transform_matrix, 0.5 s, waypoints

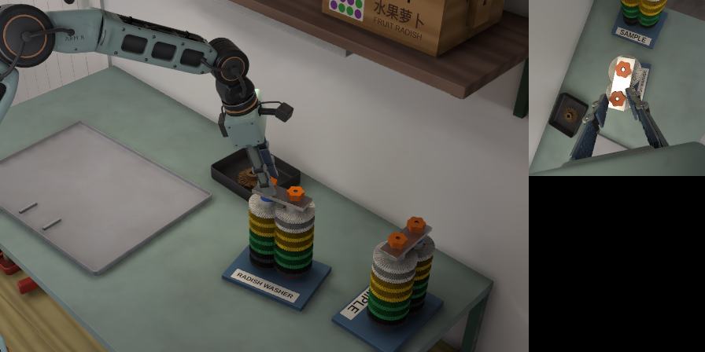R 675 -107 239, 25 -14 -96, -75 -65 -10, 41. Base. Camera -165 -939 1116, 57 57 -59, 71 -70 0
matrix: 0.611 -0.751 0.249 0.675 -0.746 -0.652 -0.136 -0.107 0.265 -0.103 -0.959 0.239; gripper: 0.041
base: 0.000 0.000 0.000

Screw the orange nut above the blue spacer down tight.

matrix: 0.959 0.035 0.281 0.675 0.033 -0.999 0.009 -0.107 0.281 0.000 -0.960 0.239
